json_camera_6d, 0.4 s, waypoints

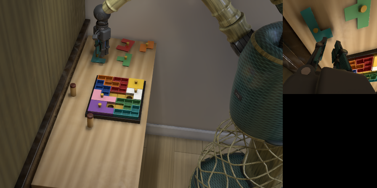R -212 -232 2087, -7 76 65, 74 47 -48, 27. Camera 1291, 7 -75 -65
{"arm": {"position": [-0.212, -0.232, 2.087], "rotation": [0.668, -0.448, 0.595, 0.741, 0.473, -0.476], "gripper": 0.027}}

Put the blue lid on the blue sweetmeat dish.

{"arm": {"position": [-0.225, -0.331, 2.211], "rotation": [0.604, -0.483, 0.634, 0.794, 0.435, -0.425], "gripper": 0.027}}
